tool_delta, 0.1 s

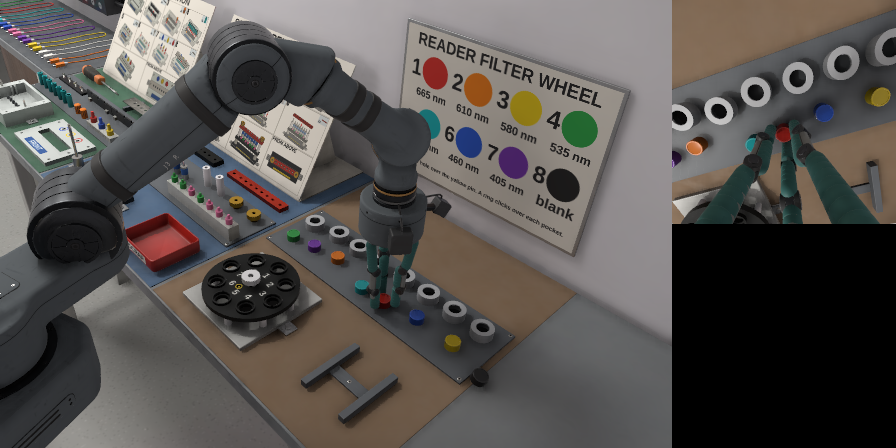R 100 681 742, 0 100 1, 92 0 -39, 24. Base. Camera 705, 2 59 81, 100 -3 0

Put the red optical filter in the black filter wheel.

R500500495500500500491
